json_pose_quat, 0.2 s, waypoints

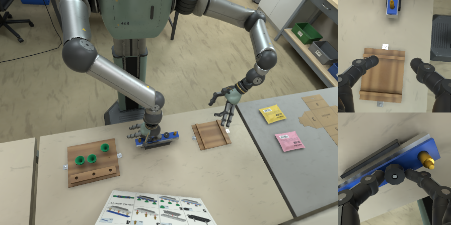R 538 -11 85, -1 0 -100, -44 -90 1, 27, tips 0 -23 145, 23 99 132, 0 22 146, -23 102 130. L 513 313 233, 6 -53 -85, -100 -2 -5, 46, tips 0 32 145, 23 -103 129, 0 -31 147, -23 -102 129. Base. Camera 910 -149 972, -47 27 -84, 27 95 15
{"right": {"position": [0.538, -0.011, 0.085], "rotation": [0.003, 0.974, -0.226, -0.004], "gripper": 0.027, "thumb": [0.000, -0.023, 0.145], "index": [0.023, 0.099, 0.132], "middle": [0.000, 0.022, 0.146], "ring": [-0.023, 0.102, 0.130]}, "left": {"position": [0.513, 0.313, 0.233], "rotation": [0.176, 0.682, -0.677, 0.215], "gripper": 0.046, "thumb": [0.000, 0.032, 0.145], "index": [0.023, -0.103, 0.129], "middle": [0.000, -0.031, 0.147], "ring": [-0.023, -0.102, 0.129]}, "base": [0.000, 0.000, 0.000]}

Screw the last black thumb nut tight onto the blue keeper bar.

{"right": {"position": [0.539, -0.011, 0.085], "rotation": [0.002, 0.955, -0.295, -0.002], "gripper": 0.025, "thumb": [0.000, -0.024, 0.145], "index": [0.023, 0.103, 0.129], "middle": [0.000, 0.019, 0.146], "ring": [-0.023, 0.103, 0.129]}, "left": {"thumb": [0.000, 0.033, 0.145], "index": [0.023, -0.102, 0.129], "middle": [0.000, -0.032, 0.147]}}
